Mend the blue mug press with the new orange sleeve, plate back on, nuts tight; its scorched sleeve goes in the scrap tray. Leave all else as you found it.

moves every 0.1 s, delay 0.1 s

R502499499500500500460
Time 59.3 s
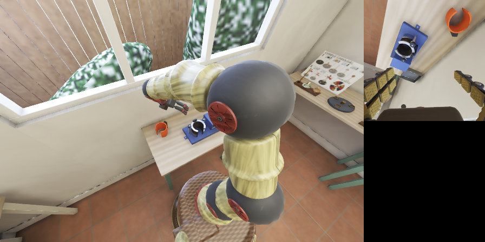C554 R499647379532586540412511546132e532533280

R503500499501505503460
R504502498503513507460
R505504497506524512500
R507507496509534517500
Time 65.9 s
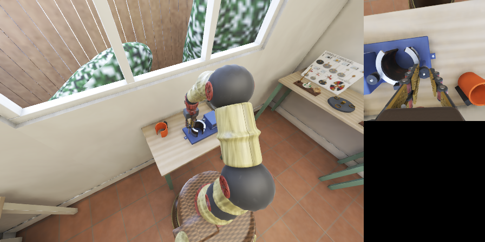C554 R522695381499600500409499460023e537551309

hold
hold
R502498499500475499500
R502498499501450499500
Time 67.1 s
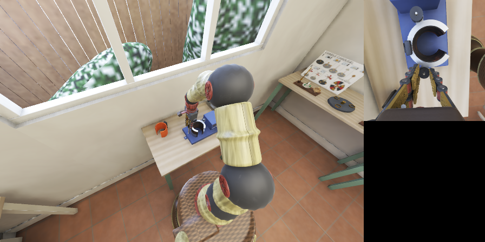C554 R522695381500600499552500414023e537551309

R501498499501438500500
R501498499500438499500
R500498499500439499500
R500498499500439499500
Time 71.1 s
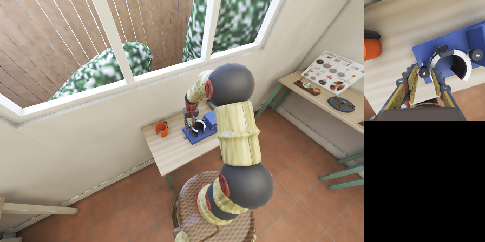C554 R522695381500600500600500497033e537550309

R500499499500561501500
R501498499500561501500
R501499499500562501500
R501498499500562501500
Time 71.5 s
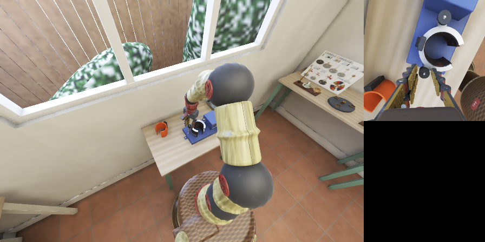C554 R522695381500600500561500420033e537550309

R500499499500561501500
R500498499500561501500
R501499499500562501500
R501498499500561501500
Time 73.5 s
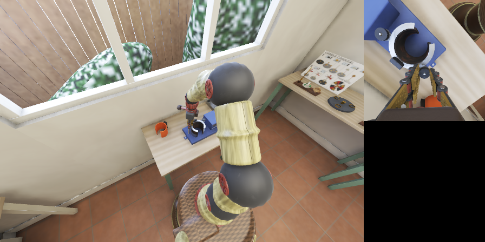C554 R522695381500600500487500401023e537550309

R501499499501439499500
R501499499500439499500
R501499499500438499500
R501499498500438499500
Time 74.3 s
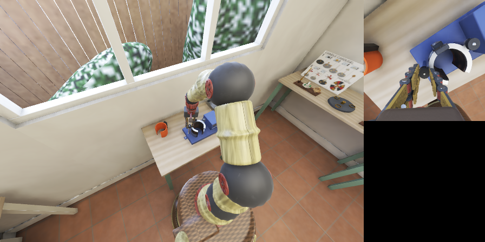C554 R522695381499600500598501520023e537550309

R501499498501438498500
R501499498501438498500
R502499499501438498500
R502499499500438499500
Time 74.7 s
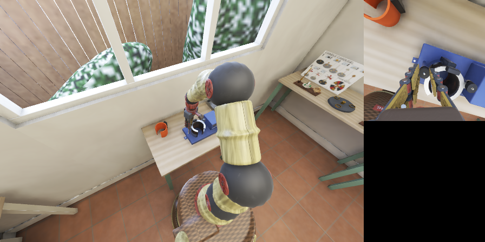C554 R522695381499600500555500583023e537550309

R502499499500439499500
R502499499501439499500
R502499499501438499500
R502499499501438498500
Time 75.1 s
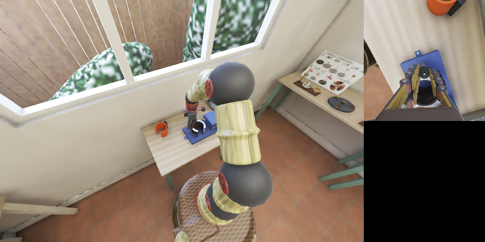C554 R522695381499600500470500595023e537550310

R501499499501439499500
R501499499501443499500
R501499499500450499510
R501499499500465499500
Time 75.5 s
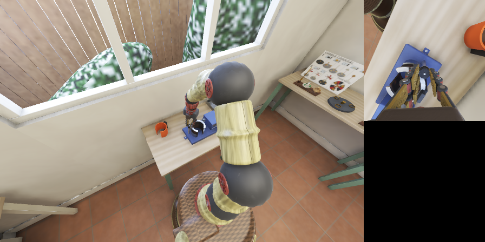C554 R522695381500600500404500529023e537550310

R501499499500479499500
R501499499500490500500
R501499500
hold
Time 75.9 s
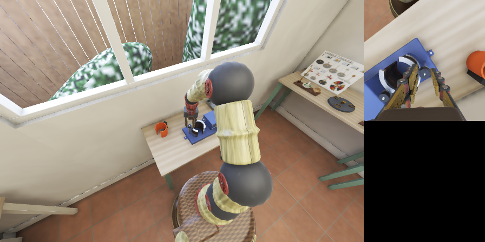C554 R522695381500600500400500502034e537550310

Re499506497
hold
hold
hold
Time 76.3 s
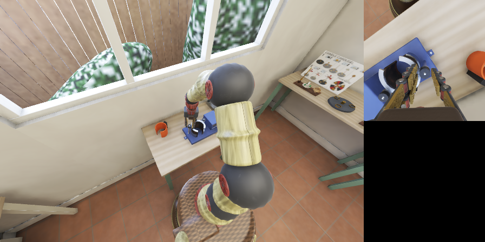C554 R522695381500600500400500502033e537550309

hold
R500499499500525500500
R500498499500550500500
R501498499500561500500
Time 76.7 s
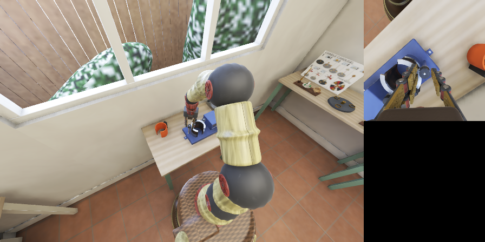C554 R522695381500600500403500525033e537551309

R501498499501561501500
R501499499501561501500
R500499499500562501500
R500498499499562501500
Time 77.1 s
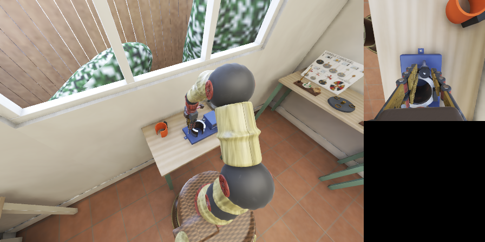C554 R522695381500600500470499595033e537550309

R500498499500561501500
R501499499500561500500
R501499499500562500500
R501498500500562501500
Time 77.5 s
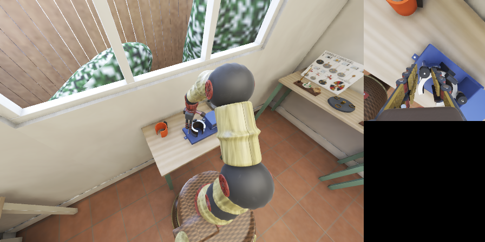C554 R522695381500600500555500583033e537550309

R501498499500561501500
R501499499500561501500
R500499499500562501500
R500499499500562501500
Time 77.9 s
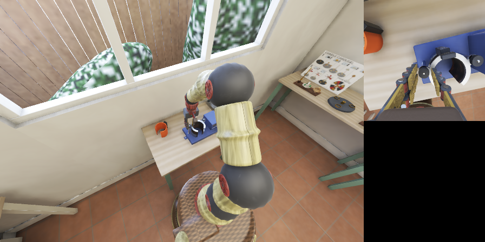C554 R522695381500600500598500520033e537550309

R500498499500561501500
R501498499500561501500
R501498499500561501500
R501499499500562501500
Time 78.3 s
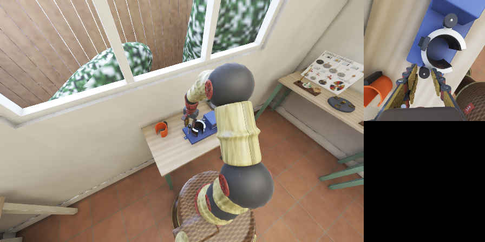C554 R522695381500600500577500436033e537550309

R500499499500562501500
R500499499500561501500
R501498499500561501500
R501498499500562501500
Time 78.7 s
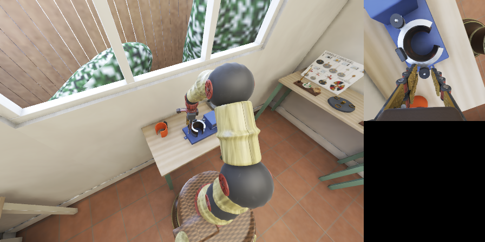C554 R522695381500600500498500400033e537550309

R501498499500561501500
R500499499500556500500
R500499499500549500485
R500499499500536500500
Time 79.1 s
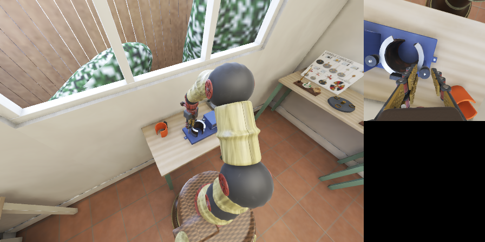C554 R522695381500600500419500442033e536550309

R501498499500522501500
R501498499500510500500
hold
hold
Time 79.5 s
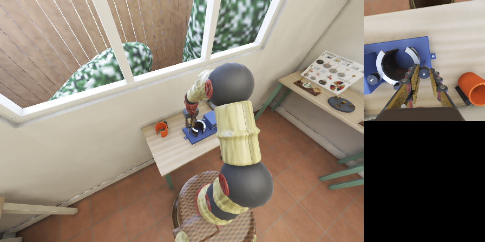C554 R522695381500600500408500460024e537550309

hold
hold
hold
R502498500500474500500
R502498500500449500500
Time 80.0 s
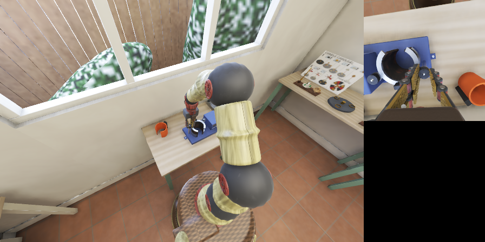C554 R522695381500600500414500448023e537550309

R501498500501439500500
R501498500501438499500
R501498500501438499500
R501498500500438499500
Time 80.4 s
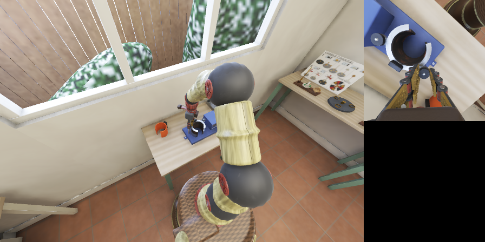C554 R522695381500600500487500401023e537550309

R501498500500438499500
R501498500501438500500
R500498499500439500500
R500498499500439499500
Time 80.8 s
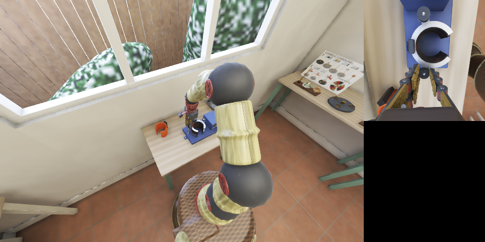C554 R522695381500600500561500421023e537550310

R500498499501438499500
R500498499500438499500
R500498499500438499500
R500498498500439499500
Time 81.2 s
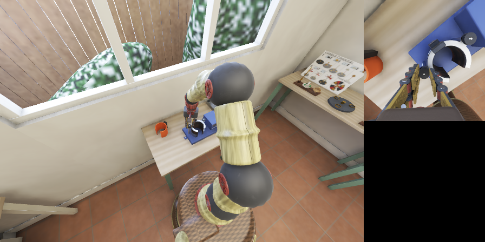C554 R522695381500600500600500498023e536550309

R501498498500439499500
R501498498500438499500
R501498498500438499500
R501498498500438499500
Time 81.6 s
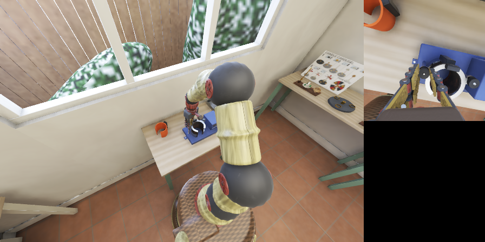C554 R522695381499600500564500577023e537550309

R501498498501438498500
R501498498501438498500
R502498498501439499500
R502498498500439499500
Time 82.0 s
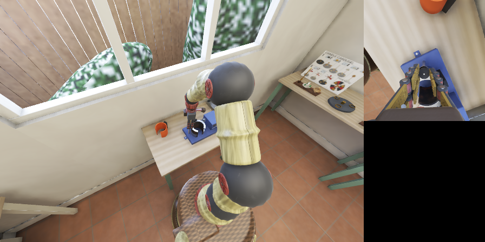C554 R522695381500600500480500598023e537550309

R502498498500438499500
R502498499500439499500
R502498499500443499500
R502498499501450499510
